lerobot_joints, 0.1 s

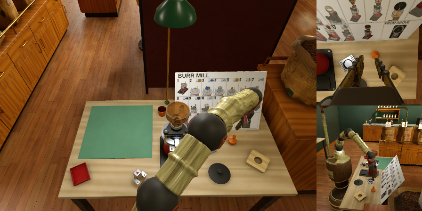R joints 100 36 20 61 7 57 -46, -78 -754 157, 8 -12 -99, -84 -54 -1, 37. Torso joints 144. Base. Camera -104 21 1084, 36 -56 -75, -85 -53 -1
{"j1.pos": 100.3, "j2.pos": 36.2, "j3.pos": 20.2, "j4.pos": 60.5, "j5.pos": 6.9, "j6.pos": 57.4, "j7.pos": -46.2, "grip.pos": 28, "t1.pos": 144.1, "forward.pos": 0.0, "left.pos": 0.0, "turn_left.pos": 0.0}

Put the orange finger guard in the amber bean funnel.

{"j1.pos": 101.6, "j2.pos": 39.7, "j3.pos": 20.3, "j4.pos": 58.1, "j5.pos": 8.0, "j6.pos": 55.3, "j7.pos": -48.3, "grip.pos": 28, "t1.pos": 144.2, "forward.pos": -0.1, "left.pos": 0.0, "turn_left.pos": 0.0}
